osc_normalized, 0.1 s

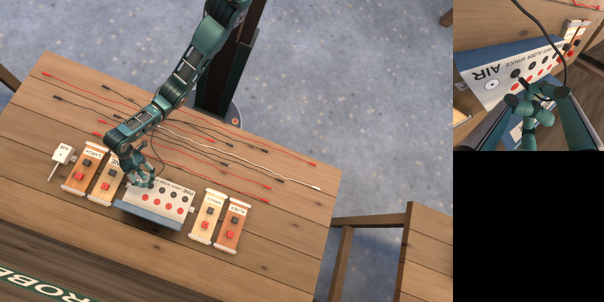R 611 -69 102, 38 65 -66, 33 57 75, 16, tips 0 30 107, 8 5 150, -8 5 150. Base. Camera 728 119 1194, -31 5 -95, -34 93 16

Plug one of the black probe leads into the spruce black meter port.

[0.000, -0.001, -0.010, 0.000, 0.000, 0.000, 0.99, 0.000, 0.000, 0.000, 0.000, 0.000, 0.000, 0.000, 0.000, 0.000, 0.000, 0.000, 0.000]
